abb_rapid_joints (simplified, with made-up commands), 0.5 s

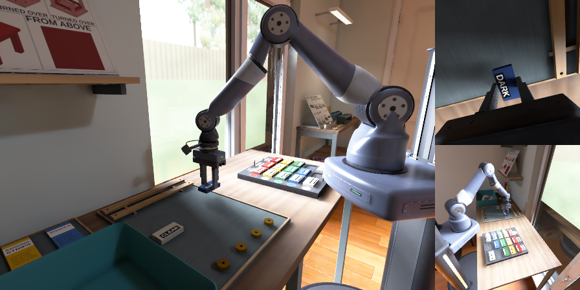R joints 19 58 79 0 44 -62, 536 -165 65, 0 0 -100, 69 -72 0, 39. Torso joints 578. Base. Camera 603 598 395, -12 -96 -24, -99 13 -1
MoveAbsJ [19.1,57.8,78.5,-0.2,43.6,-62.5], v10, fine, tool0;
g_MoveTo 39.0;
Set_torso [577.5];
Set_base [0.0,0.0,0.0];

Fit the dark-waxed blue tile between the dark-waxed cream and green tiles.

MoveAbsJ [31.6,46.6,98.7,-0.3,34.7,-74.8], v300, fine, tool0;
g_MoveTo 30.0;
Set_base [0.1,0.0,0.0];
